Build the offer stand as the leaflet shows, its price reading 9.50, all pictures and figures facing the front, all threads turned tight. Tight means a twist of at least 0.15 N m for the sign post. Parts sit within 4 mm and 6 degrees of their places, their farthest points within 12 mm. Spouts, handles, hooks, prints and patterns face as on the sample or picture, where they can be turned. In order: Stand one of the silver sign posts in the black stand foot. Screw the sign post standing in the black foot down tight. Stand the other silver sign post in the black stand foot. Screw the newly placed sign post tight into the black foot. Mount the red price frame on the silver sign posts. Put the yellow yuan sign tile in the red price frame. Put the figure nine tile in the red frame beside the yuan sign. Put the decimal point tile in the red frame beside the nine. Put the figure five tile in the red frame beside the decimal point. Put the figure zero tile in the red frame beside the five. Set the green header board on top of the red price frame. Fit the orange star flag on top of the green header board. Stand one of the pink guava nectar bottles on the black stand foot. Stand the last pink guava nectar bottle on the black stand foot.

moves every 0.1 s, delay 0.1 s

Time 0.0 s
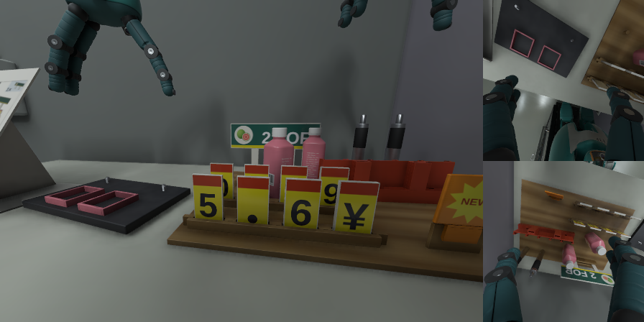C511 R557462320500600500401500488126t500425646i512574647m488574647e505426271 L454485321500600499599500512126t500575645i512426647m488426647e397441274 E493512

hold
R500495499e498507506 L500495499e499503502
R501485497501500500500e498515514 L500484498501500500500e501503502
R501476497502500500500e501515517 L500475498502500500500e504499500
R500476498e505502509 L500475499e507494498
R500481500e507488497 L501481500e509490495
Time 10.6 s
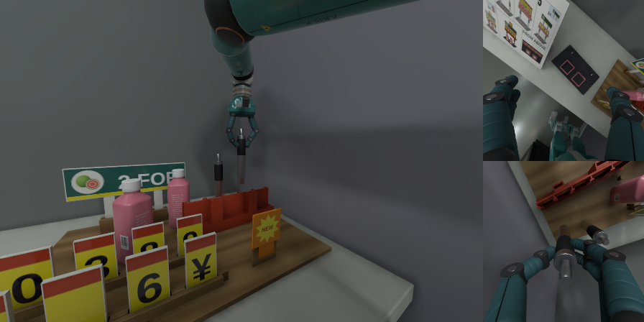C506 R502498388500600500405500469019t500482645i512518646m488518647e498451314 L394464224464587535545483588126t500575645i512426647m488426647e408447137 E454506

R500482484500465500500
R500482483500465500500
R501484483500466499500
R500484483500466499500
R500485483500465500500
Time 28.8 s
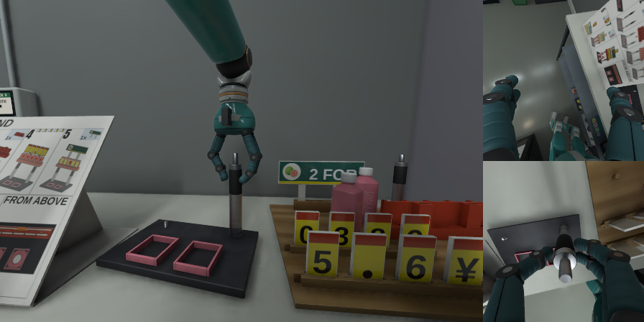C506 R497518340500600500597500476030t500476645i512523647m488523647e478448269 L394464224464586535545483588126t500575645i512426647m488426647e408447137 E454506

R500500500501443500500e505487500
R500499500500442500500
R500499499500446500500
R500500499500466500500
R500500500500488500500
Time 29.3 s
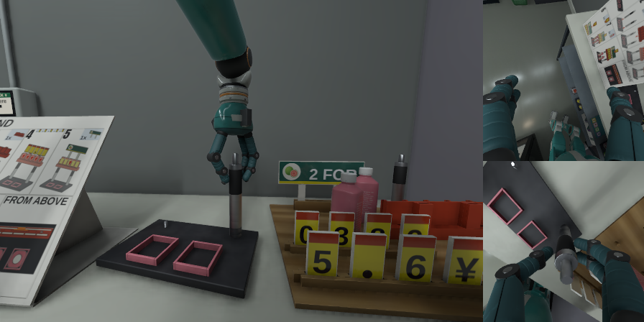C506 R497518340500600500568500573030t500476645i512523647m488523647e480441270 L394464224464587535545483588126t500575645i512426647m488426647e407447137 E454506

hold
hold
R501500500500501500500t500503500i500496500m500496500
R501500500500502500500t500504500i500495500m500495500
R500500500500502500500i500495500
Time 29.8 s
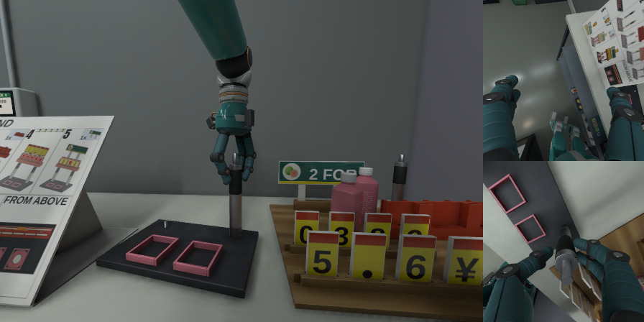C506 R497518340500600500561500580028t500477645i512522647m488522647e481441270 L394464224464587535545483588126t500575645i512426647m488426647e407447137 E454506

R499500500500502500500t500504500i500495500m500495500
R499500499500503500500t500504501i500500499m500499500
hold
R500500499500502500500t500502499i500495499m500496499
R500501500500506500500t500508496i500489497m500490497
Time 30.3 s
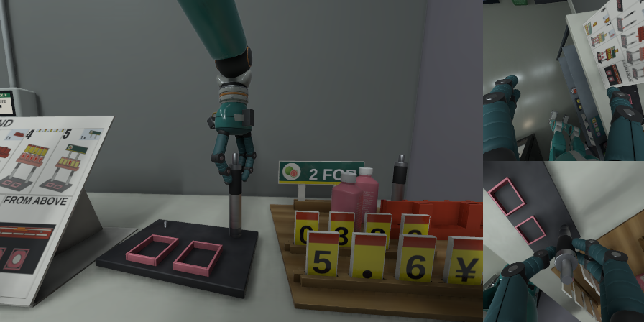C506 R497518340500600500564500577022t500482646i512521647m488521647e480441270 L394464224464587535545483588126t500575645i512426647m488426647e407447137 E454506

R500501500500525500500t500514493i500484495m500485494
R499500500500546500500t500515493i500485495m500485495
R499500500500555500500t500515493i500485495e496510500
R500500500500557501500
R500500500500556501500t500515494
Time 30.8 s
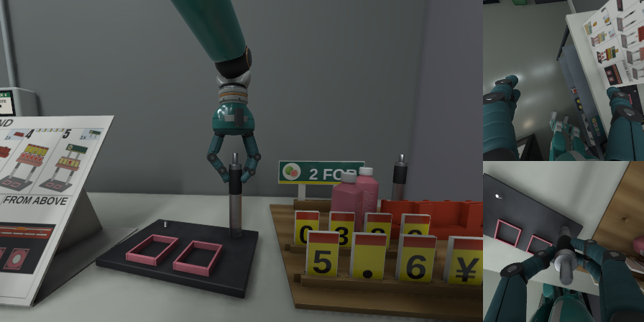C506 R497518340500600500600500509018t500482645i512518646m488518646e478446269 L394464224464587535545483588126t500575645i512426647m488426647e407447137 E454506

R500500500499558500500
R500500499499557500500
R500500499500557500500e497509499
R500500499500557500500
R500500499500557500500
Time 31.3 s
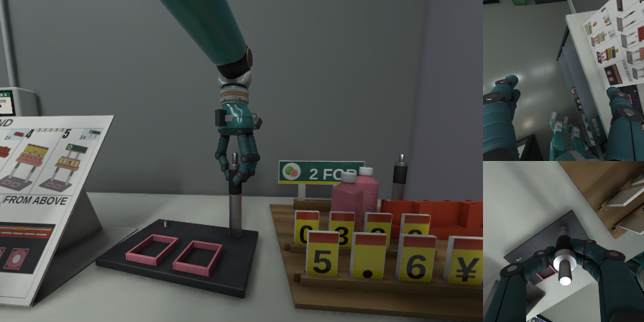C506 R497518341500600500563500422018t500482645i512517646m488517646e477451269 L394464224464587535545483588126t500575645i512426647m488426647e407447137 E454506

R500500499500556500500
R500500499500557500500e498507499
R500500499500558500500i500488496m500488496
R500500499500557501500
R500500499500556501500
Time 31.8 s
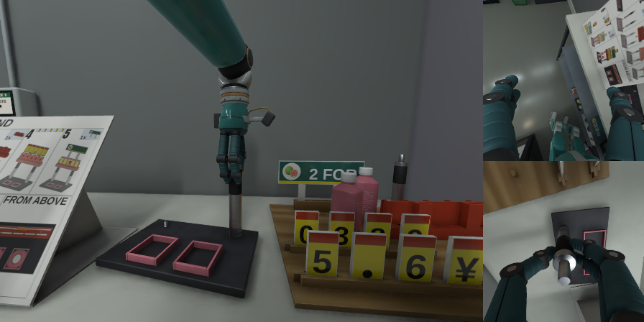C506 R498518341500600500462500407018t500481645i512517646m488517646e475456269 L394464224464587535545483588126t500575645i512426647m488426647e407447137 E454506

R500500498499557500500e499505500
R500500498499558500500
R500500498500557500500
R499500498500557500500
R499500498500557500500e499504499
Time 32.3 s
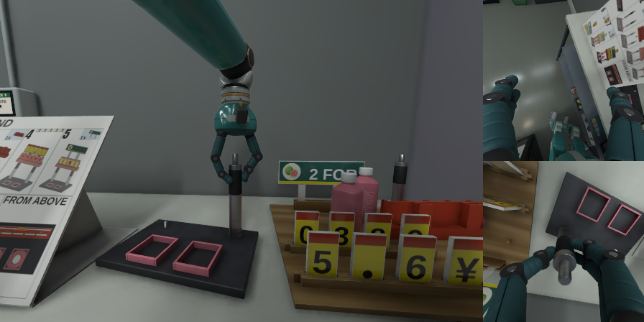C506 R498518340500600500401500489019t500481645i512517646m488517646e474460269 L394464224464587535545483588126t500575645i512426647m488426647e407447137 E454506

R499500498500558500500
R499500498500557500500
R499500499500557500500
R499500499500557501500e500504500
R499500499500556501500
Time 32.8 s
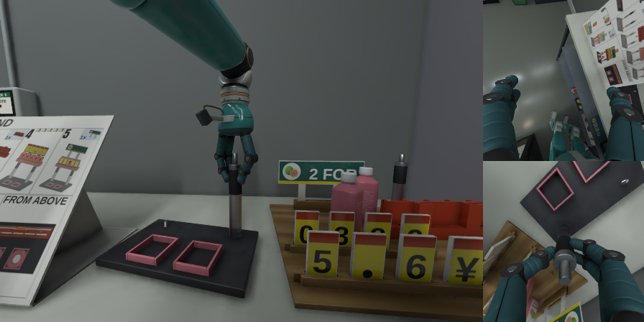C506 R498518340500600500443500582018t500482645i512517646m488517647e474464269 L394464224464587535545483588126t500575645i512426647m488426647e407447137 E454506

R499500499500553500500
R499500499499534500500
R499500499500512500500
R499500499500502500500
hold
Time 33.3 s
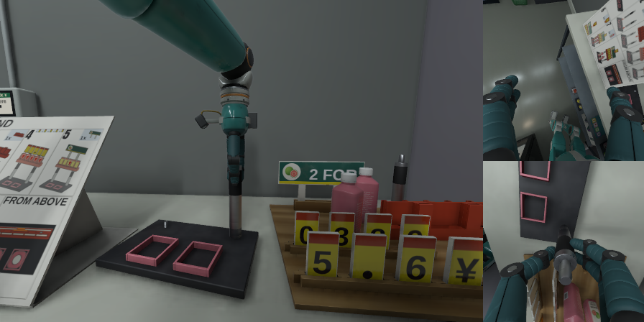C506 R497518340500600500502500600018t500482645i512517647m488517647e474466269 L394464224464587535545483588126t500575645i512426647m488426647e408447137 E454506

Rt500512495i500490497m500490497
R500500499500498500500t500504499i500497499m500497499
R500500499500497500500t500499500i500501500m500501500
R499500499500497500500t500498500i500502500m500502500
R499500500500494500500t500496500i500503500m500503500
R500500500500476500500t500495500i500503500m500504500e501494502
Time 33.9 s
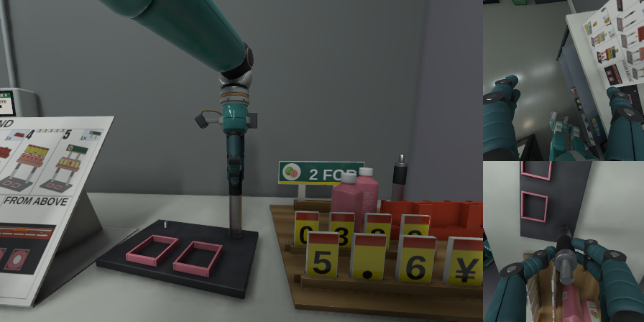C506 R497518340500600500499500600022t500481645i512520647m488520647e474466269 L394464224464587535545483588126t500575645i512426647m488426647e408447137 E454506

R500500500500457500500t500497500
R501500500500447500500
R501499501500443500500t500499500i500502500e501493501
R501500501500442500500
R500500501500442500500e501492500
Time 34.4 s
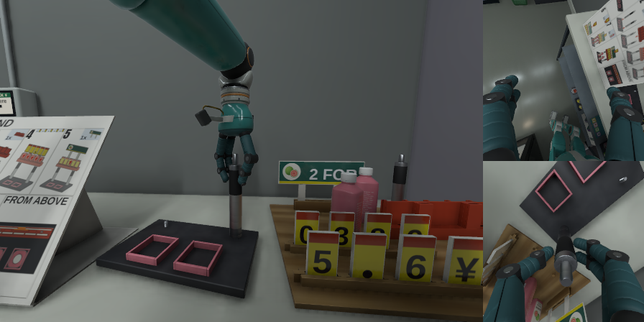C506 R498518340500600500430500572029t500477645i512523647m488523647e474463269 L394464224464587535545483588126t500575645i512426647m488426647e407447137 E454506

R500500501500443500500
R500500501500443500500
R500500501500443500500e501493499
R500500501500442500500
R500500500500442500500
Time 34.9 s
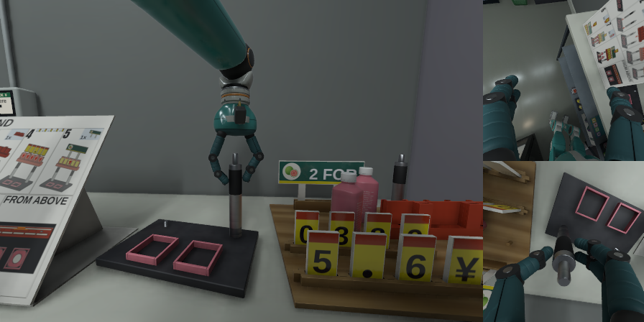C506 R498518340500600500404500471031t500476645i512524647m488524647e475460270 L394464224464587535545483588126t500575645i512426647m488426647e407447137 E454506

R500500500500443500500e502492499
R499500500501443500500
R499500500501443500500e502491499
R499501500500442500500
R499499501500443500500
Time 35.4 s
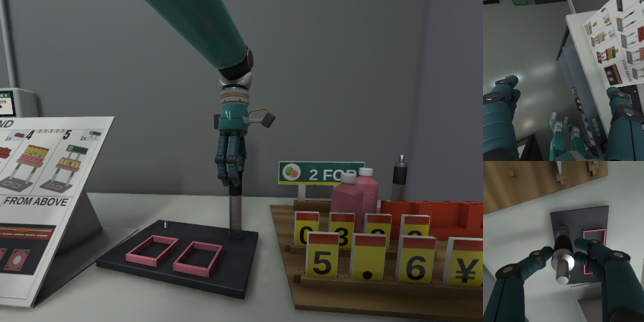C506 R497518340500600500492500400031t500476645i512524647m488524647e476455270 L394464224464587535545483588126t500575645i512426647m488426647e407447137 E454506

R499499500500443500500e503490499
R500500499500442500500
R500500499500442500500
R499501499500442500500e503490500
R499500500501442500500
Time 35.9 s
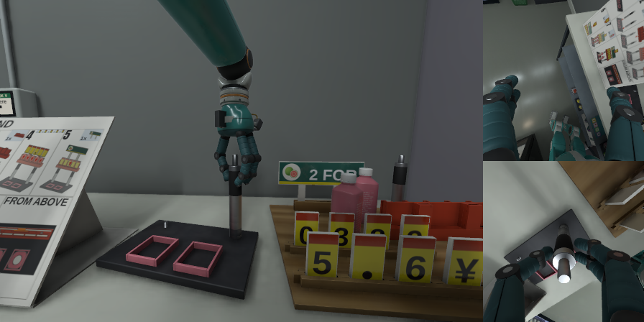C506 R497519340500600500578500437031t500476645i512524647m488524647e477451270 L394465224464587535545483588126t500575645i512426647m488426647e408447137 E454506

R500499500501442500500
R501500499500443500500e504488500
R500500499500443500500
R500500499500442500500
R500500500500446500500
